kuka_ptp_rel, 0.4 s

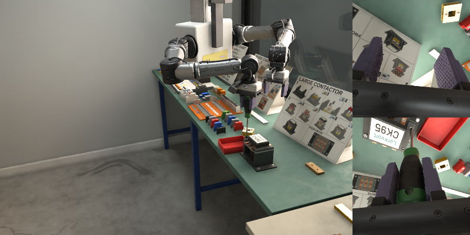R joints 86 48 -82 89 88 -95 -59, 576 -303 255, -1 0 -100, -98 -17 1, 31. L joints 101 -3 -106 65 108 -77 -18, 573 -106 258, 1 -6 -100, -99 -13 0, 75. Torso joints 398. Base. Camera 1372 -1295 763, -73 55 -40, 63 78 -7

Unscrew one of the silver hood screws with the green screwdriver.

R: PTP_REL {A1 2.17, A2 0.51, A3 -2.13, A4 0.26, A5 1.94, A6 0.63, A7 -51.31}
R: GRIP(0.0)
L: PTP_REL {A1 0.54, A2 0.03, A3 0.33, A4 -0.13, A5 0.35, A6 -0.56, A7 -0.14}
SET_torso({t1 -6.9})
